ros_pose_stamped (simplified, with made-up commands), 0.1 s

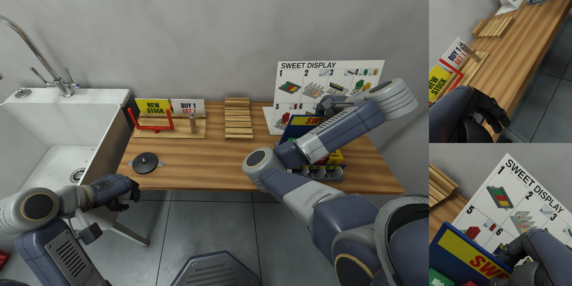R 483 -439 180, 9 -5 -99, 98 -17 10, 0, tips 15 40 124, 24 54 126, 6 54 125, -10 43 56, -22 42 51. L 332 200 102, 0 0 -100, -77 64 0, 14, tips 15 -32 124, 24 -61 126, 7 -60 125, -10 -40 66, -22 -40 59. Base. Camera 108 -13 615, 61 -10 -78, -16 -99 0
right_pose: {position: {x: 0.4833, y: -0.4389, z: 0.1798}, orientation: {x: 0.765, y: 0.642, z: 0.020, w: 0.049}}
right_gripper: {position: 0.0000}
right_thumb: {thumb_x: 0.0149, thumb_y: 0.0397, thumb_z: 0.1241}
right_index: {index_x: 0.0240, index_y: 0.0541, index_z: 0.1255}
right_middle: {middle_x: 0.0062, middle_y: 0.0542, middle_z: 0.1247}
right_ring: {ring_x: -0.0099, ring_y: 0.0427, ring_z: 0.0558}
right_little: {little_x: -0.0217, little_y: 0.0417, little_z: 0.0510}
left_pose: {position: {x: 0.3321, y: 0.2000, z: 0.1018}, orientation: {x: -0.423, y: 0.906, z: -0.001, w: 0.002}}
left_gripper: {position: 0.0135}
left_thumb: {thumb_x: 0.0146, thumb_y: -0.0324, thumb_z: 0.1242}
left_index: {index_x: 0.0235, index_y: -0.0614, index_z: 0.1258}
left_middle: {middle_x: 0.0066, middle_y: -0.0604, middle_z: 0.1249}
left_ring: {ring_x: -0.0099, ring_y: -0.0401, ring_z: 0.0656}
left_little: {little_x: -0.0217, little_y: -0.0396, little_z: 0.0593}
base: {forward: 0.0000, left: 0.0000, turn_left: 0.000}

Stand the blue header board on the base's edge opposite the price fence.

right_pose: {position: {x: 0.4831, y: -0.4400, z: 0.1791}, orientation: {x: 0.765, y: 0.641, z: 0.020, w: 0.048}}
right_thumb: {thumb_x: 0.0167, thumb_y: 0.0507, thumb_z: 0.1203}
right_index: {index_x: 0.0227, index_y: 0.0494, index_z: 0.1238}
right_middle: {middle_x: 0.0058, middle_y: 0.0487, middle_z: 0.1220}
right_ring: {ring_x: -0.0101, ring_y: 0.0430, ring_z: 0.0556}
right_little: {little_x: -0.0214, little_y: 0.0417, little_z: 0.0510}
left_pose: {position: {x: 0.3319, y: 0.2000, z: 0.1017}, orientation: {x: -0.423, y: 0.906, z: -0.001, w: 0.001}}
left_ring: {ring_x: -0.0099, ring_y: -0.0398, ring_z: 0.0651}
left_little: {little_x: -0.0215, little_y: -0.0396, little_z: 0.0593}
base: {forward: 0.0000, left: -0.0001, turn_left: 0.000}
